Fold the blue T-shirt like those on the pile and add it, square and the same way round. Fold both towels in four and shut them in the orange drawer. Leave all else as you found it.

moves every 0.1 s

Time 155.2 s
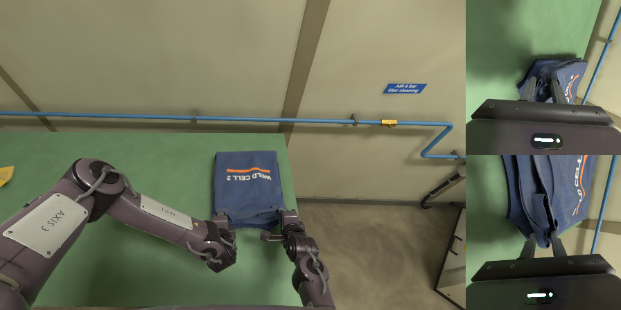C552 R541698331495567574496426567030e543623207 L487697327495567574495426567030e433591297 E500552

R500497492 L500498492
R500498495 L500498495
hold
hold
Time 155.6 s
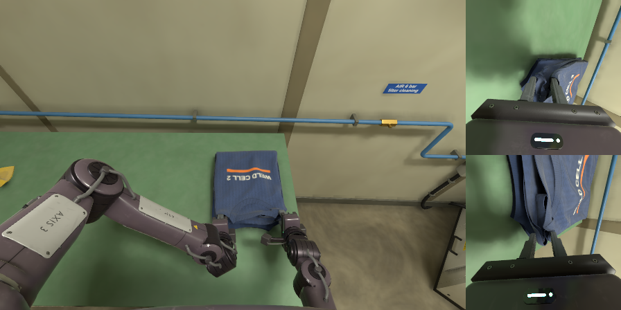C552 R541697329495567574496426567030e543622206 L487697325495567574495426567030e433592296 E500552

hold
hold
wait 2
R501499496 L501499495
R501499492 L501499492
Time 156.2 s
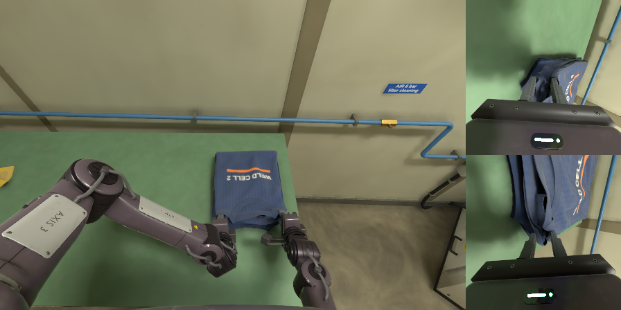C552 R541697329495567574496426567030e543622205 L487697325495567574495426567030e433592296 E500552

R501499488 L501499488
R501499485 L500499485
R501499483 L500499483
R501497484 L501498484499501500500
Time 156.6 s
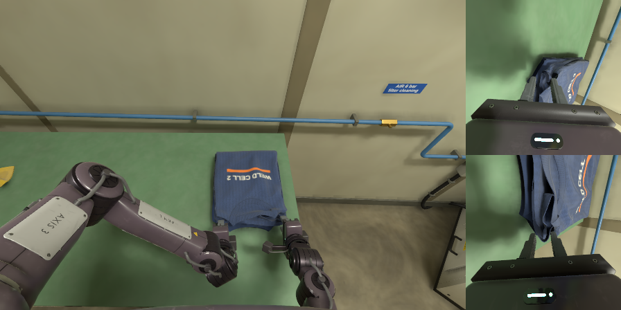C552 R542697323495567574496426567030e543620200 L487696319495567574495426567030e433593295 E500552

R501496484499499500500 L501497485498501500500
R501494485498500500500 L501495485498500500500
R501493486497500500500 L501493485498500500500
R500492487497500500500 L500491487498500500500
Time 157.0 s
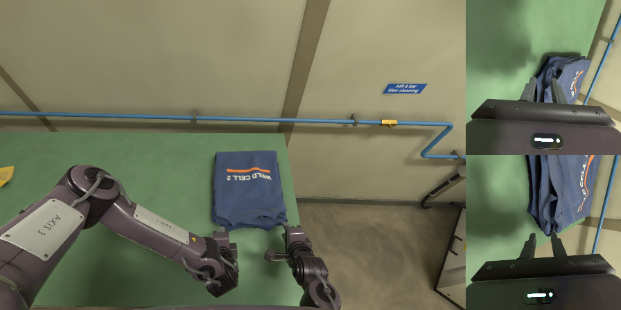C552 R542694316495569572495428569030e543617195 L488694313496569572496428569030e430594295 E500552

R501492490 L500492490498500500500
R500494493499500500500 L500494493
R500497496e504498498 L500496496
R500498499
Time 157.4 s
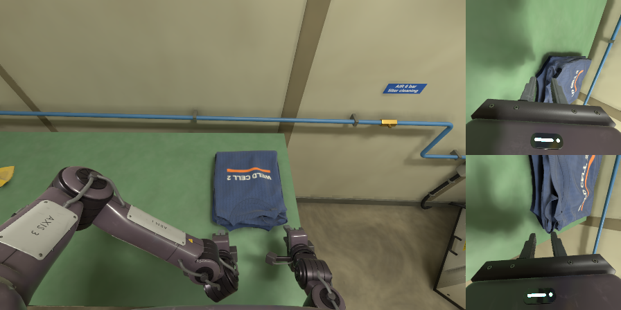C552 R542692313495571570495429571030e544616192 L488692310496571571496429570030e428594294 E500552

hold
hold
R497496504499500500497 L501496504498500499496
R494492509498500499489e502506508 L502492509497500499489
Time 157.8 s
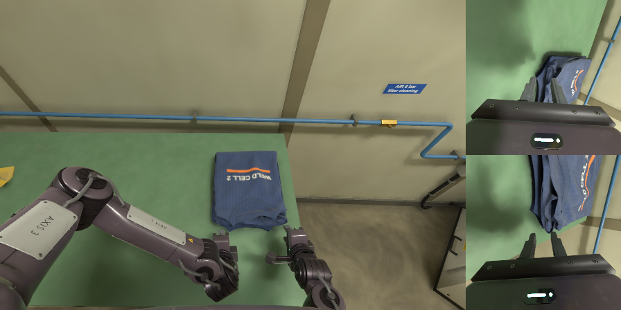C552 R542692314495571570495430571030e544616193 L488692310496571570495430571030e427594294 E500552

R491489516496500499500e502509514 L502489517496500500500
R490488521494500499481 L503489522495500500480
R491490526494501499500 L504491525494500499500
R493494527494501500497 L504495527494500499493e494500498
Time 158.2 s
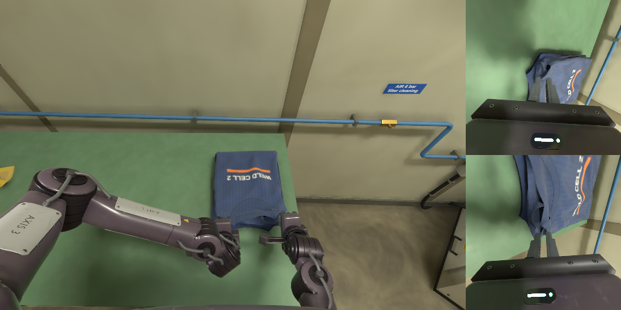C552 R538687323496576565495435576011e543620201 L490687320496577564495436576010e421593293 E500552

R496499528496500500500 L504499528496500500500e502498502
R498503529498500500494 L504503528498500500494
R501508528 L503508526
R502511526 L501511524
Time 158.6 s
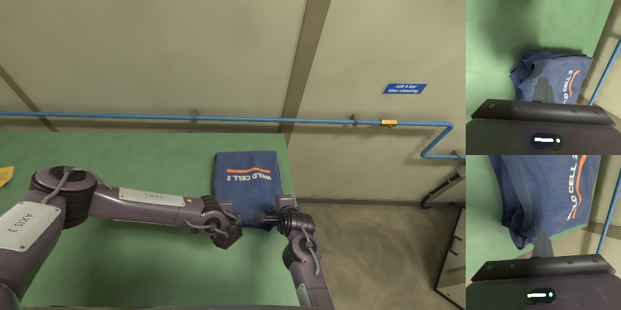C552 R537689336496579561495439579000e542625214 L491689332496579561495439579000e423592294 E500552

R501511520 L499510519
R501508513 L499508513
R501504505 L500504505
hold
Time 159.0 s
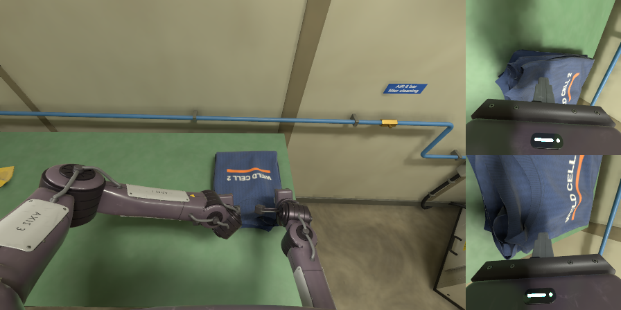C552 R538693343496579561495439579000e542626221 L491693338496579561495439579000e426592294 E500552

R500499499
L499499499
hold
hold
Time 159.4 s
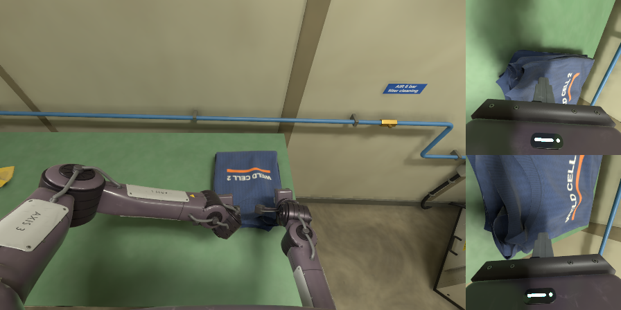C552 R538693343496579561495439579000e542626222 L491693338497579561495439579000e426592295 E500552

L500500500
hold
hold
hold
R500501498 L500501498
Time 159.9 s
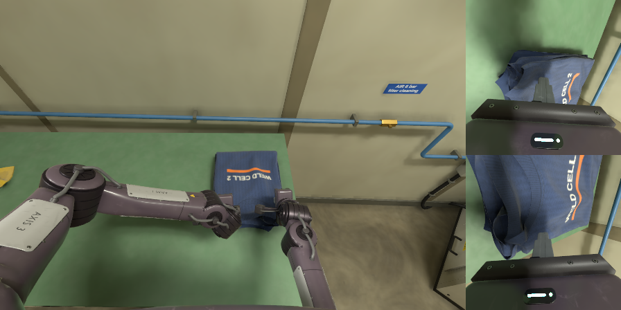C552 R538693343496579561495439579000e542626222 L491693339497579561495439579000e426592294 E500552

R500504497 L500504498
R500505497 L500505498
R500504497 L500504498
R500504497 L500504497501500500500
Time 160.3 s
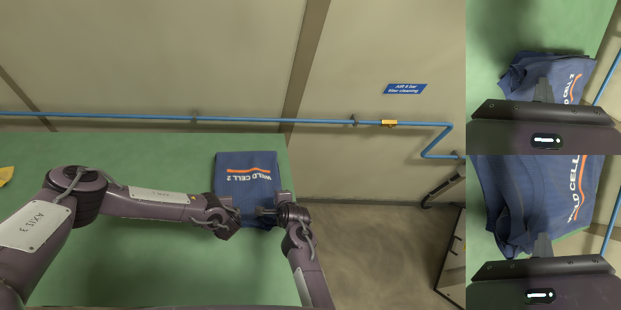C552 R538694343496579561495439579000e542626221 L491695338497579561495439579000e427593294 E500552

R500505497 L500504497
R500505496 L500504497
R500504496501500500500 L500504497500500501500
R499504496 L500504497
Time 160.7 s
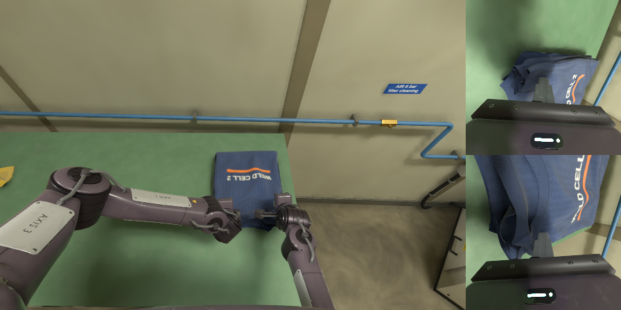C552 R538697341496579562495438578000e542626221 L491697337496579562495438579000e428594294 E500552

R499504496 L500503497
R500503496 L500503496
R500503495 L500503496
R500503495 L500503496
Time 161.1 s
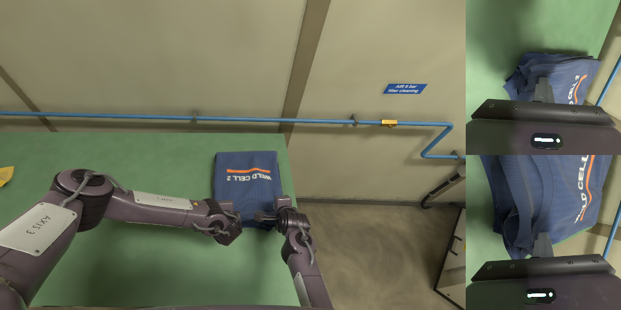C552 R537699340496578562495438578000e541626220 L491699336496579562495438579000e429595293 E500552

R500503494 L500503496
R500503494 L500503496
R500503494 L499503495
R500499500 L500499499500500500500
